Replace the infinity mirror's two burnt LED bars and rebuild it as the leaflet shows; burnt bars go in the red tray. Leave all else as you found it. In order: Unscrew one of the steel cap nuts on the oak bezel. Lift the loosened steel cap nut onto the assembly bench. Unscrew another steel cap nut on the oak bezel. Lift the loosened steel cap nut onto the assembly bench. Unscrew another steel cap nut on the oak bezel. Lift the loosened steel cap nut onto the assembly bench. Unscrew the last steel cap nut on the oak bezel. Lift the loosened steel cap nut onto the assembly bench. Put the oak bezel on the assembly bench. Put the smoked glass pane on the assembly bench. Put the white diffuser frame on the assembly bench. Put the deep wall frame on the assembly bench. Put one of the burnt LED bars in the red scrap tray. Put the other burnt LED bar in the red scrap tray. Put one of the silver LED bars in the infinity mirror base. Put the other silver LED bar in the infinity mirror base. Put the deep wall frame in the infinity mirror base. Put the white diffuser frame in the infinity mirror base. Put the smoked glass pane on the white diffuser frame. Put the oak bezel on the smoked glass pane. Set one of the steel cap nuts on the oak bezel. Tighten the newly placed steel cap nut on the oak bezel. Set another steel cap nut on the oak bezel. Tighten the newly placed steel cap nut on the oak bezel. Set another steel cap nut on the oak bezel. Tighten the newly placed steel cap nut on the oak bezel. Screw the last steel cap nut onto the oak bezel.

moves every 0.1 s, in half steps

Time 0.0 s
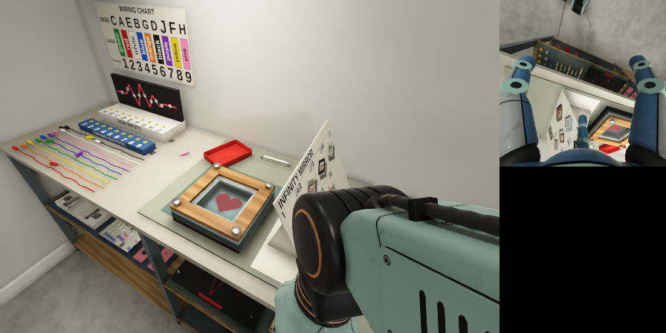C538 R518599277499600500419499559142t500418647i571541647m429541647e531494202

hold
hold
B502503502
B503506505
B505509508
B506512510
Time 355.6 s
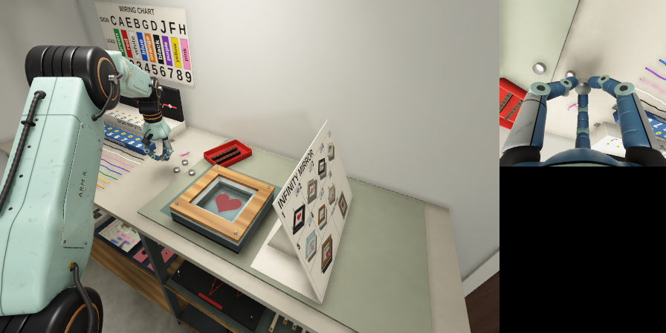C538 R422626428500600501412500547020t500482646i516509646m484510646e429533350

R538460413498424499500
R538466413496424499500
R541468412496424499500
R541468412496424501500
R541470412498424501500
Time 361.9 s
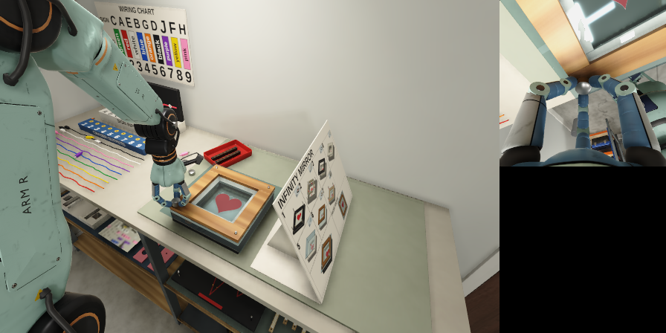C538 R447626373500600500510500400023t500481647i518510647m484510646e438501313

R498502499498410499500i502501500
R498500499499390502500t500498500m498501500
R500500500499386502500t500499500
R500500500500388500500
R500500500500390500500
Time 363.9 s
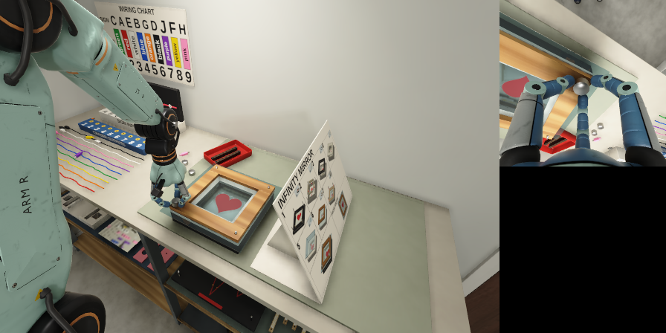C538 R447626373500600500409500542030t500477646i520512647m480512646e438501313

R500500500500386500500
R500500500498386499500
R500500500498390499500
R500500500500388500500
R500498500500386500500
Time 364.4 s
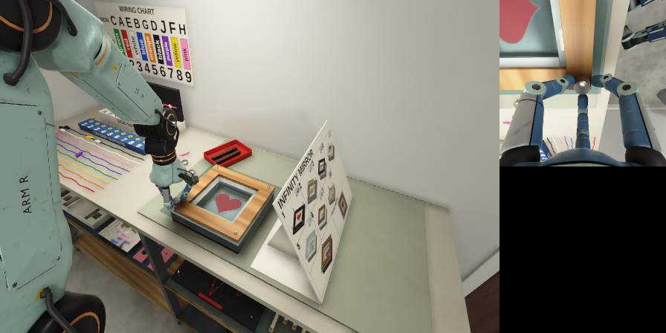C538 R447626373500600500420500441030t500477646i520512647m480512646e438501313

R500498500500390500500
R500500500499398502500
R500500500499436502500
R500500500500476500500
hold
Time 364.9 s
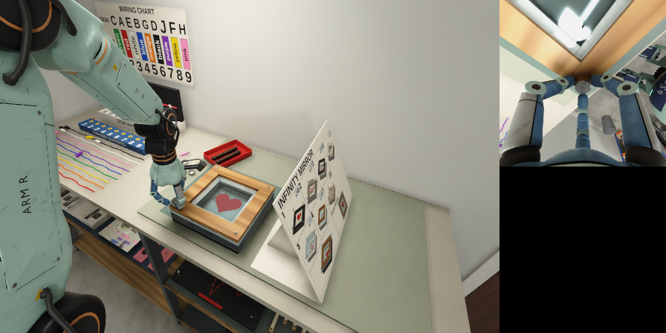C538 R447626373500600500468500405030t500477646i520512647m480512646e438501313

hold
Rt500505500i495497500m504498500
R500500500500502500500
R500500500500504500500t500505500i495497500m504497500
R500500500500514500500t500499500i500500499m504497500
R500500500500550500500m504497500
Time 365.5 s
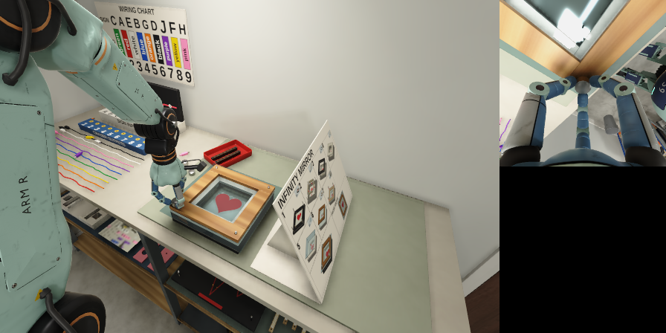C538 R447626373500600500463500407023t500480647i518510648m484509647e438501313

R500502500500590500500t500505498i493496497m504498498
R500502500500608500500t500512495i485492494m510494494
R500500500501612498500t500517493i480489490m516490490
R500500500501612498500t500518492i480488489m517489489
R500500500500612500500m517489489
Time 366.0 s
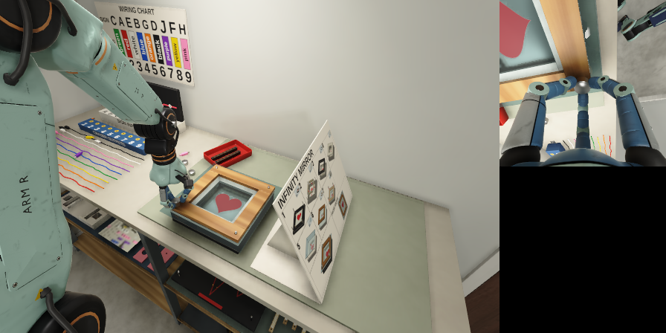C538 R447626373501600500403501477020t500481647i515510646m486509646e438501313

R501500498500612500500t500517492i482488489
R501500498500612500500
R499500498502612501500
R499500498502612499500
R499500498501612498500
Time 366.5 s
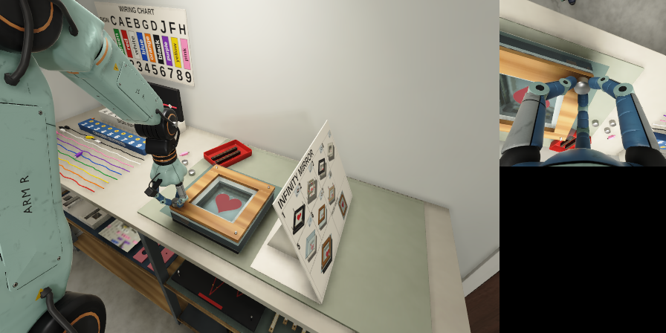C538 R447626373500600501432500573020t500481647i515510646m485509646e438501313

R499500498500612500500i483487490m517488489
R499500498500612500500
R497500497500612500500
R496500499502612501500
R496500499502612501500
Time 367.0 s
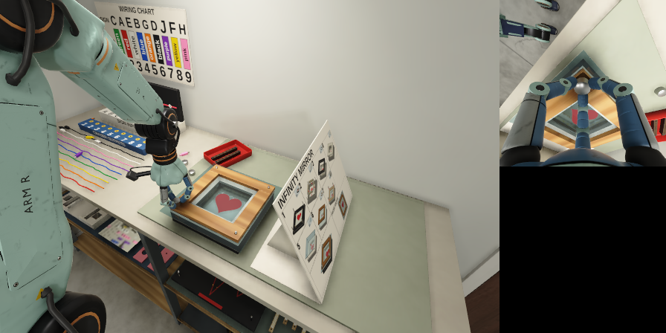C538 R447626373500600500530500595020t500481647i514510646m485509646e438502313

R496500499500612500500i484486490m518487488
R496500499500614500500
R496500499501612498500
R496500499502612499500
R496500499502612499500
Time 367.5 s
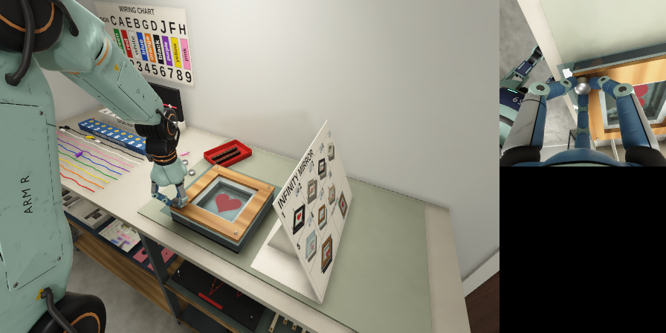C538 R447626372500600500598500521020t500482646i515510647m485510646e438501313

R496500499500612500500
R496500501500612500500i484484489m518486488
R498500501500614500500
R498500501502612499500
R498500501502610499500
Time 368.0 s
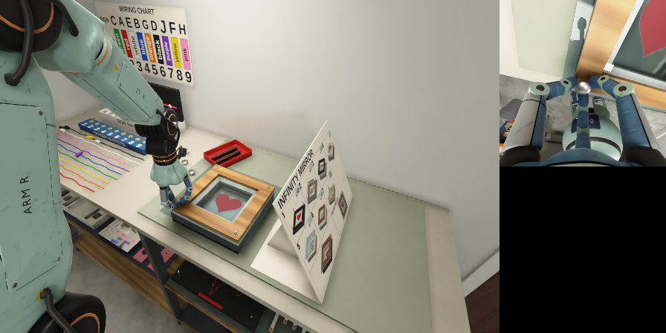C538 R447626372500600500566500425020t500482646i516510647m486509646e438502313

R498500501500612500500
R498500501500604500500
R499500502500564500500i482486489m516486489
R499500502500524500500
Rt500514494i485488491m513488491
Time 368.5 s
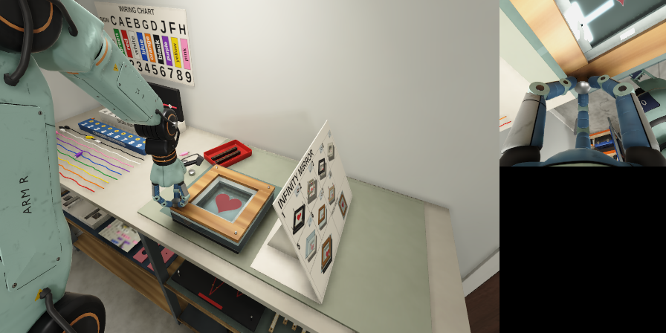C538 R447626372500600500501500400020t500481647i516509647m486509646e438502313

Rt500512495i488489493m510490493
Rt500509496i490491495m509491495
R499500502500498500500t500503498i497497498m503497498
R499500502500488500500t500499500i501500500m499501500
R499500502500448500500t500497500i502501500m498502500
R499500502500408500500t500497500i503501500m497502500
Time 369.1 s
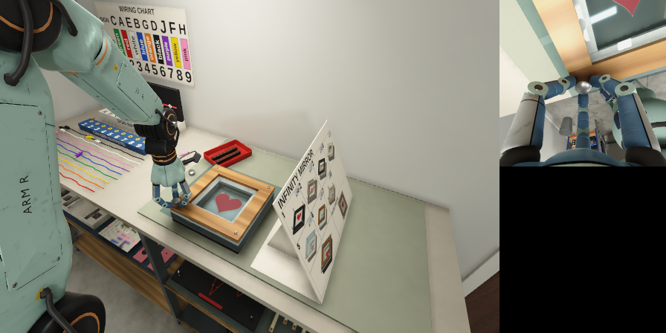C538 R447626372500600500528500404025t500479647i518511648m484510646e438502313

R500500500499392502500
R500500500499388502500
R500500500500388500500i501501500
R500500500500390500500m499500500
R500500500498388501500i500500499m498500500
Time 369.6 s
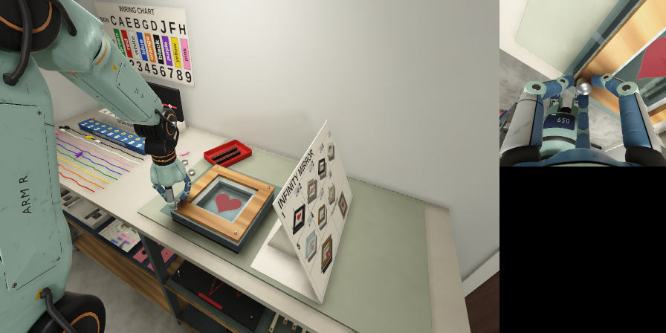C538 R447626373500600500597500476029t500477647i520512647m482511646e438501313

R500500500498388501500
R500500500500388500500
R500500500500388500500
R501500498499388502500
R500500500498388501500
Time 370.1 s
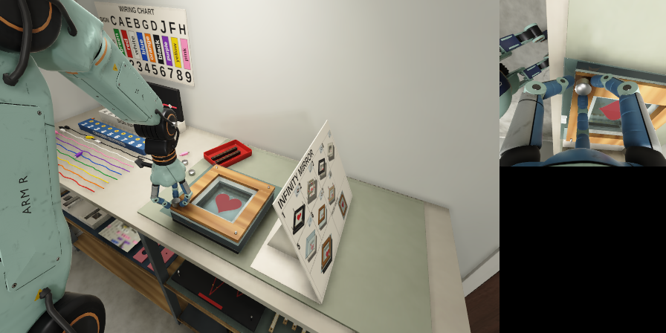C538 R447626372500600500569500573030t500477647i520511646m480511646e438501313

R500500500498388499500
R500500500500388500500
R500500500499388502500
R500500500498390501500
R500500500498388499500
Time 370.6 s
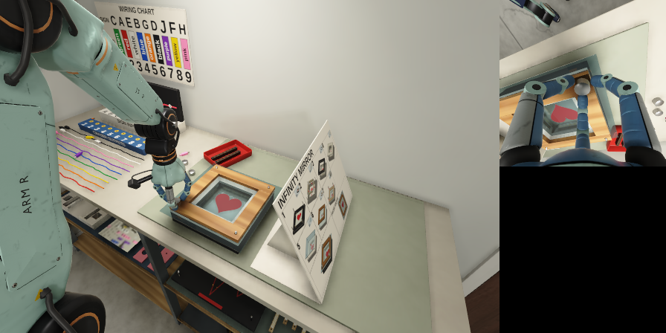C538 R447626372500600500471500596030t500477647i520511646m480511646e438502313

R500500500500388500500
R500500500499386502500
R500500500499386502500
R500500500500390500500
R500500500500390500500
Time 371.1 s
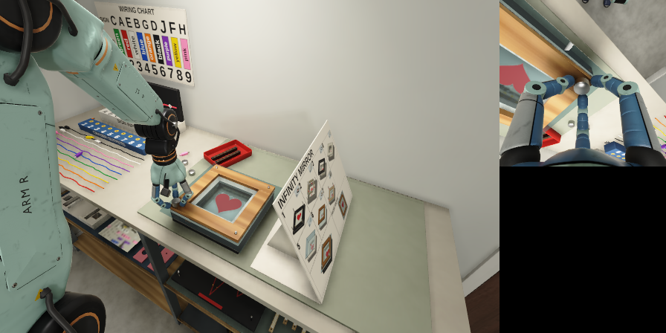C538 R447626372500600500402500522030t500477647i520511646m480511646e438501313

R500500500498388499500
R500500500498386499500
R500500500500390500500
R500500500500390500500
R500500500500388500500
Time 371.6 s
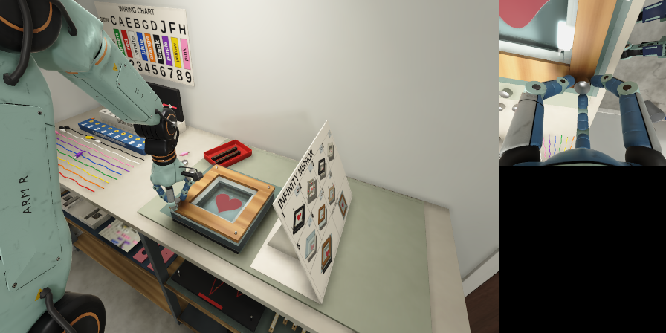C538 R447626372500600500434500425030t500477647i520511646m480511646e438501313

R500500500499396502500
R500500500499436502500
R500500500500478500500
hold
hold
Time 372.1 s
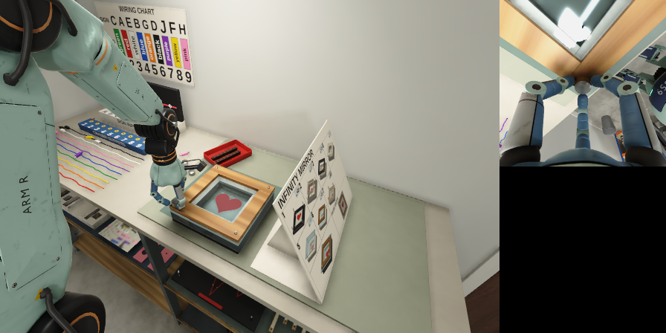C538 R447626372500600500467500405030t500477647i520511646m480511646e438501313

R500500500500502500500t500505500i496498500m504498500
R500500500500504500500
R500500500500504500500t500505500i496498500m504498500
R500500500500512500500t500500499i501500500m504497500
R500500500500550500500m504497500
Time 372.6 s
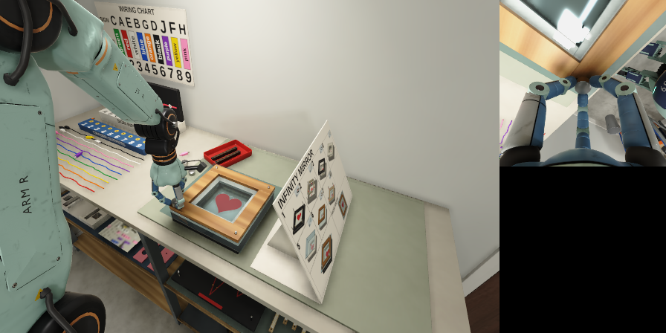C538 R447626373500600500458500409024t500480647i518510647m484509647e438501313

R500500500500590500500t500505498i495497498m504498498
R500500500501608498500t500511496i487493494m509494494
R500500500501612498500t500516494i482490491m515490490
R501500498500610500500t500517492i481489489m517488488
R501500498502612501500m517489489
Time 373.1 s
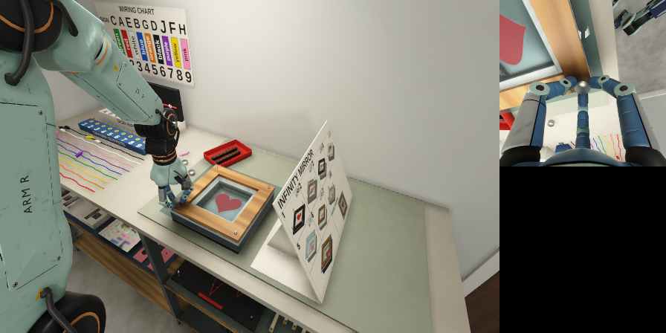C538 R447626373500600500401500487020t500481646i516509646m486509646e438502313

R499500498500614500500i483489490
R499500498500612500500t500516493
R499500498500612500500
R499500498500612500500
R499500498500612500500
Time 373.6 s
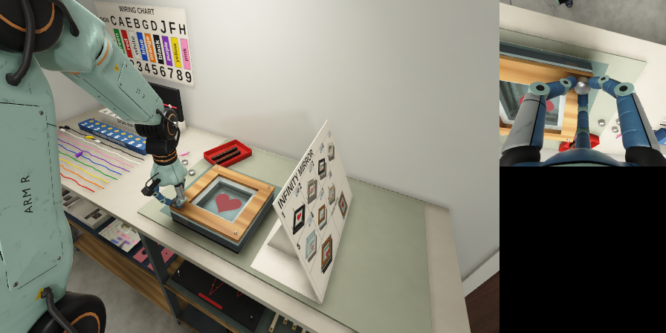C538 R447626373500600500440500580020t500481647i515509646m485509646e438502314

R497500497500612500500
R496500499502612499500i484488490m517488489
R496500499502612499500
R496500499500614500500
R496500499500612500500
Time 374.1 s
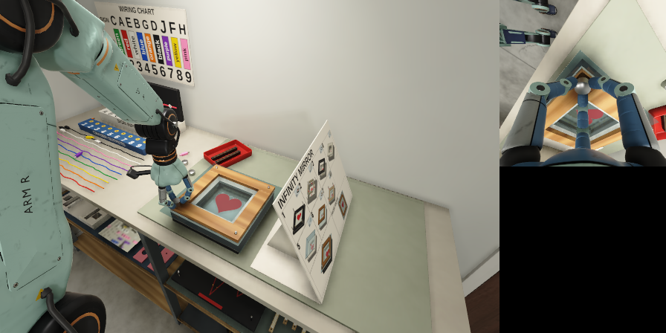C538 R447626373500600500540500592020t500482646i515510646m485509646e438502314

R496500499502610501500
R496500499502612501500
R496500499500614500500
R496500501501612498500
R498500501502610499500i484486490m517486489
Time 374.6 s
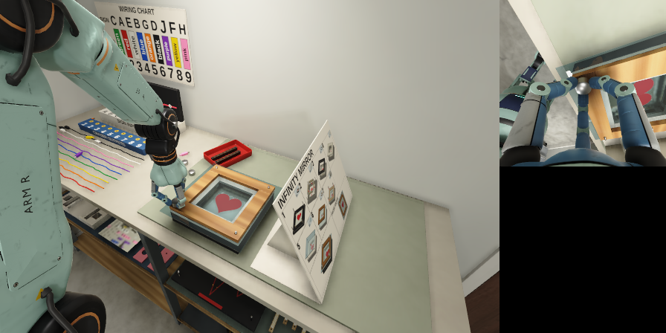C538 R447626372500600500599500511020t500483646i516510646m485510646e438502314

R498500501502612499500
R498500501502614501500
R498500501500612500500
R498500501500612500500
R498500501501610498500
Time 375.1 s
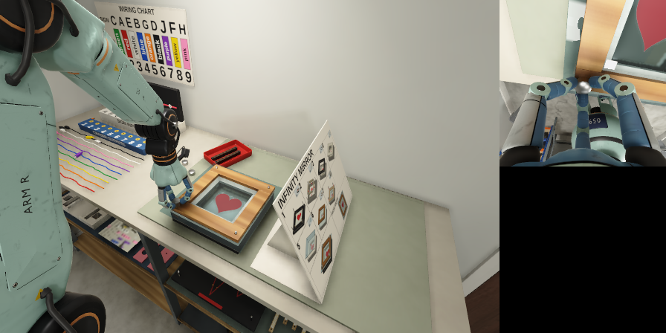C538 R447626372500600500558500419020t500482646i517509646m486509646e438502314

R498500501502612499500
R499500502502604499500
R500500500500564500500
R500500500500524500500
Rt500513494i485489491m513489492
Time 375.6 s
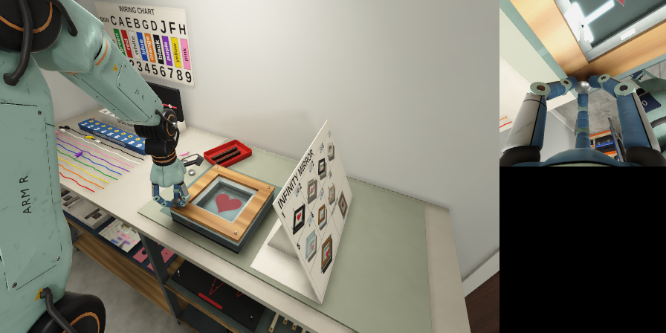C538 R447626372500600500501500400020t500482647i517509646m486509646e438501313

Rt500511495i488491493m510490493
Rt500508496i491493495m508493495
R499500502500498500500t500503499i497497499m503498499
R499500502500488500500t500499500i501500500m499501500
R499500502498450499500t500497500i502501500m498501500
R500500500498410499500t500497500i503501500m497501500
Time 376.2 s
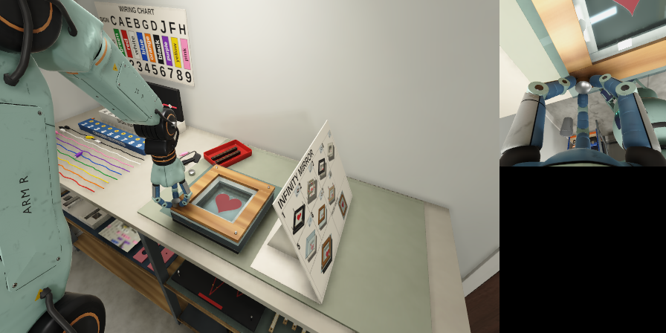C538 R447626373501600500528500404025t500479647i519510647m483510646e438502313

R500500500499390502500
R500500500499390502500
R500500500500388500500t500499500i500500499m499501500
R500500500498386499500i499500500m499501500
R500500500498388501500m498501500
